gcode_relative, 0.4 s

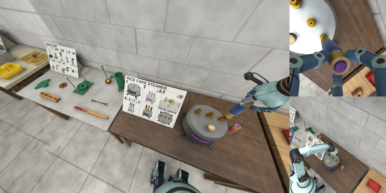R 409 -115 365, 30 -8 -95, 40 -89 20, 29, tips 0 -22 146, 19 11 145, -20 11 146. Base. Camera 44 235 723, 56 20 -81, 34 -94 0

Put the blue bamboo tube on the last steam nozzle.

G91 G1 X2.6 Y-0.5 Z-15.6 A-0.2 B0.5 C0.0 S13.7
